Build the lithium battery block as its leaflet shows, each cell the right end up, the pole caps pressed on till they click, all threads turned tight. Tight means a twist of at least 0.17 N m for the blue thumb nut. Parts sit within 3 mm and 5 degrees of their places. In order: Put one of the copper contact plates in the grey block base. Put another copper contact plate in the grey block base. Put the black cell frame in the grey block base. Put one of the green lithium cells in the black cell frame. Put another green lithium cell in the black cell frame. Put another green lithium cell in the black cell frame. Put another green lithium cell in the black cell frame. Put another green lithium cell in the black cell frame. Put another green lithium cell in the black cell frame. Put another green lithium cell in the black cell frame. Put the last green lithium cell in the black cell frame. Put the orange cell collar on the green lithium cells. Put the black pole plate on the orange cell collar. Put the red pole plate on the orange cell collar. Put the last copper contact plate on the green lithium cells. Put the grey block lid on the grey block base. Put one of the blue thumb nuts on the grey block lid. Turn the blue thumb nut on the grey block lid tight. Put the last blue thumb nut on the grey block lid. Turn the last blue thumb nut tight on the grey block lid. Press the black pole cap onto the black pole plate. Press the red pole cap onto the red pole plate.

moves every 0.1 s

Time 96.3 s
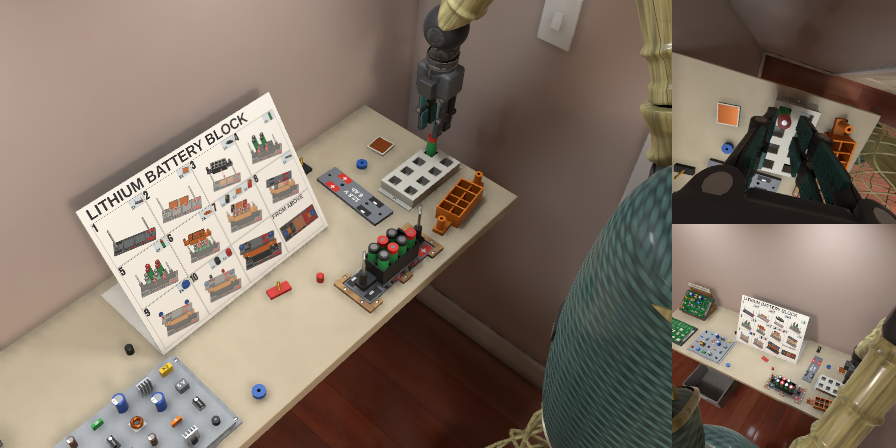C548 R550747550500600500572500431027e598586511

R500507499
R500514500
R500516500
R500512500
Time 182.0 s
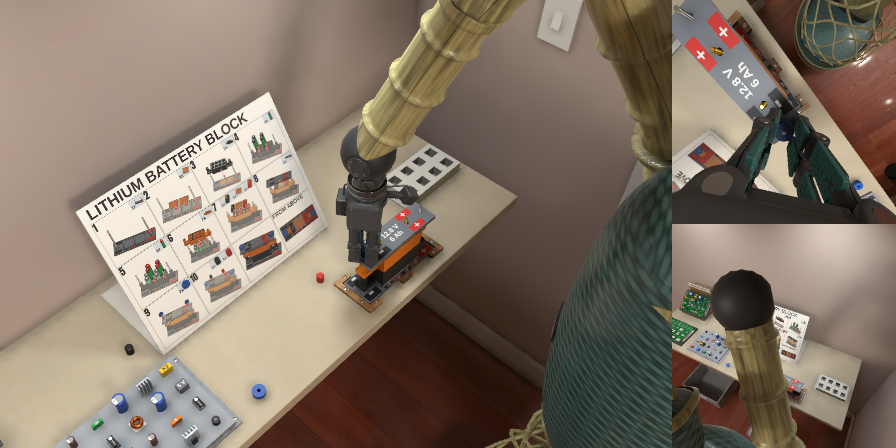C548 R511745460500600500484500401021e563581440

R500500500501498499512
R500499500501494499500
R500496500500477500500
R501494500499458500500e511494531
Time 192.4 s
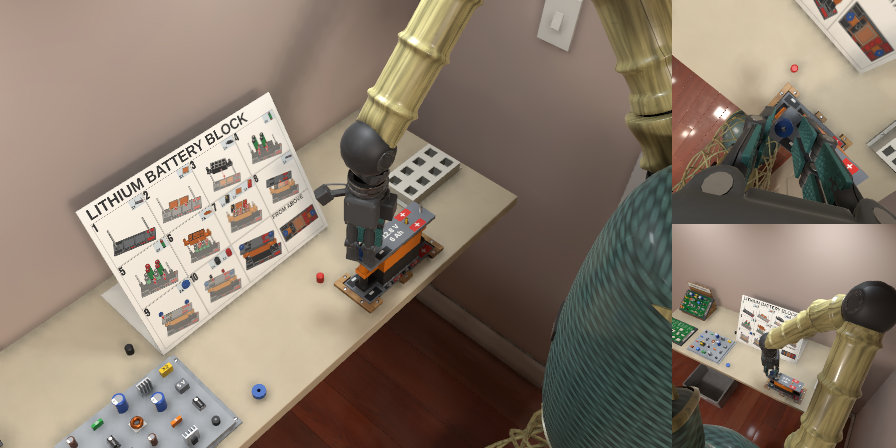C548 R511742461500600500522500598034e575594506

R500506500500458500500e500523531
R500507500500470500478
R500505499500485500500
R500501499500500500500
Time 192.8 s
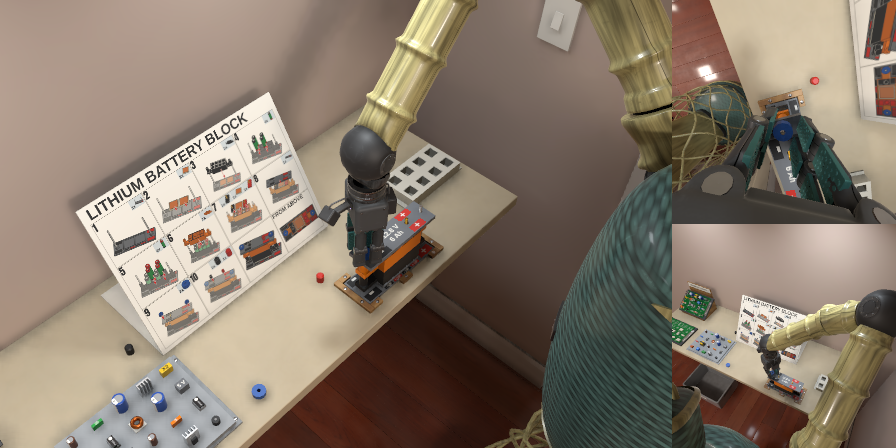C548 R511745461500600500475500597021e574601515

R501500499500523500500
R501500499500543500500e495481471
R501500499500552500500
R500500500500554500500
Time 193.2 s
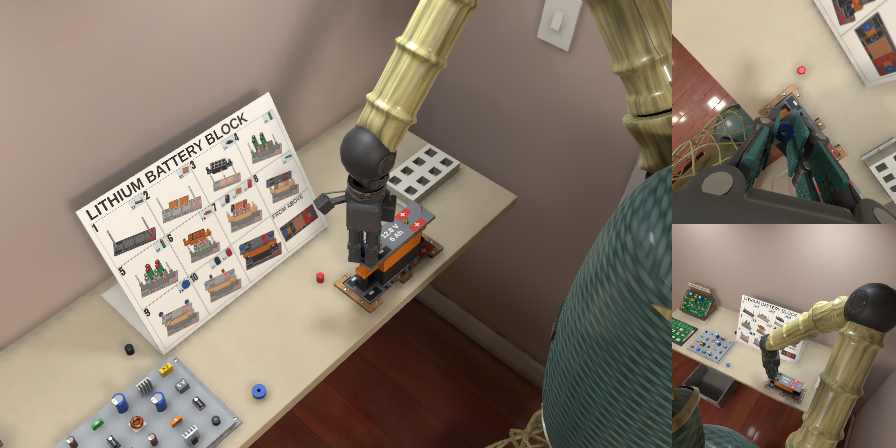C548 R511745461500600500527500596020e573594505

R500500500501555500500e492478454
R500500500501556500500
R500500500501555500500
R500500500501554499500e491485452
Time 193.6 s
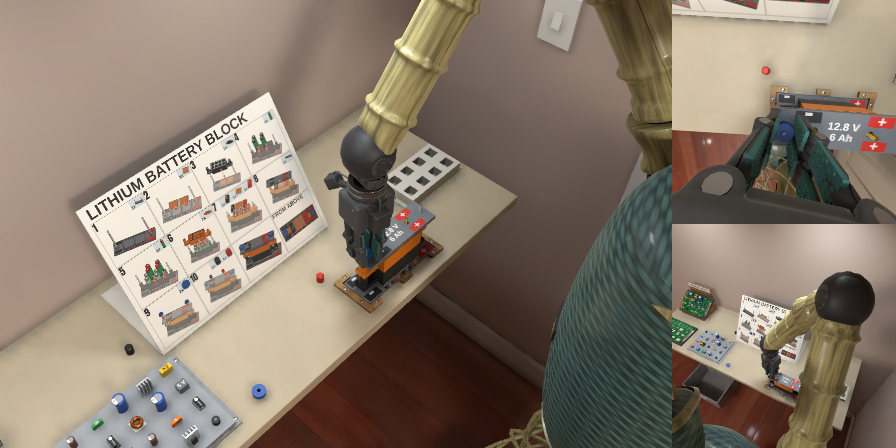C548 R511745461500600499589501546020e570586486

R500500500501554499500
R500500500501554500500e492490455
R500500500501554500500
R500499500501554499500e492494458
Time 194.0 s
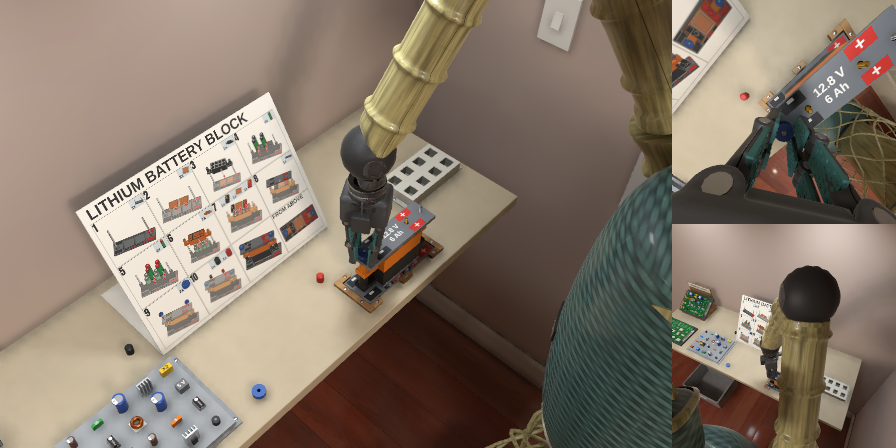C548 R511745461500600499594500467020e567581468

R500499500501554499500e493496459
R500499500501554500500
R500499500501554500500e493499460
R500499500501552500500
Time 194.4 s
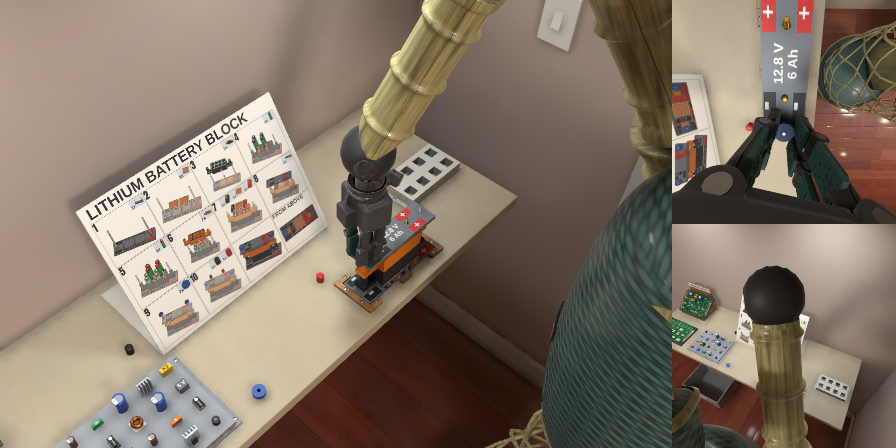C548 R511745461500600499541499409020e565580452

R500499500501543500500e495501468
R500499499501530499500
R501499500501516499500
hold
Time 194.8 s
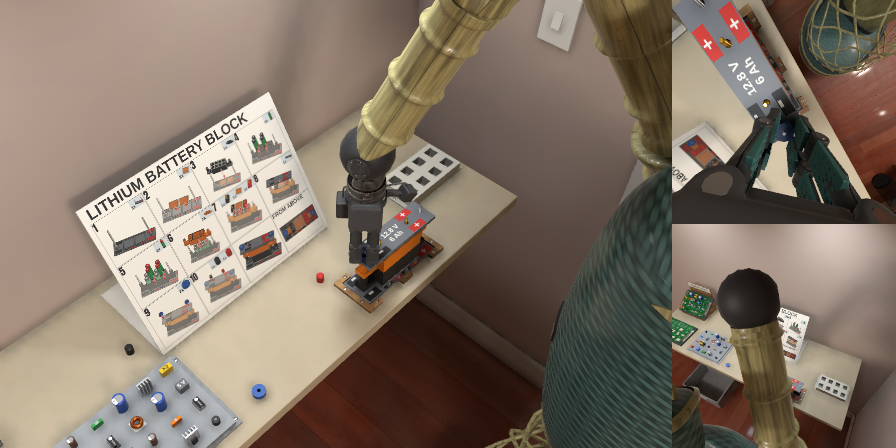C548 R511745460500600499494499400020e563581442

hold
R500499500501499500513
R500499500501494500500
R500496500501476500500e506496514
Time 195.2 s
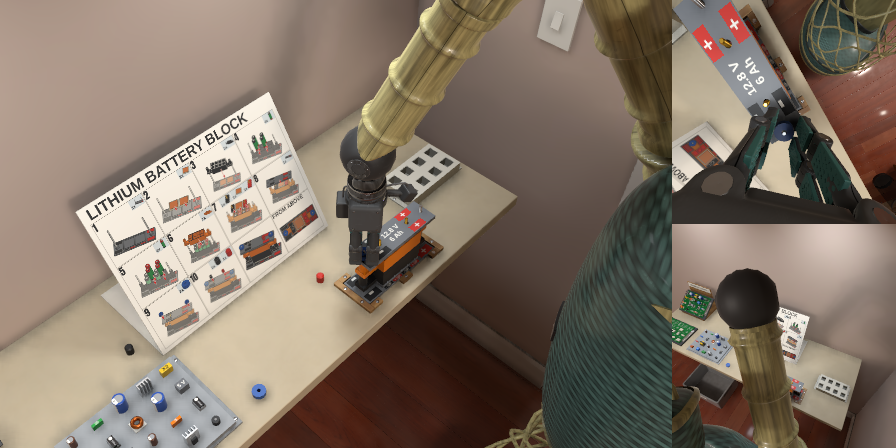C548 R511745461500600500495500400026e563581442

R500493500500457500500e511495529
R501493500500447500500e513495536
R501495500500444499500
R500498500500444499500
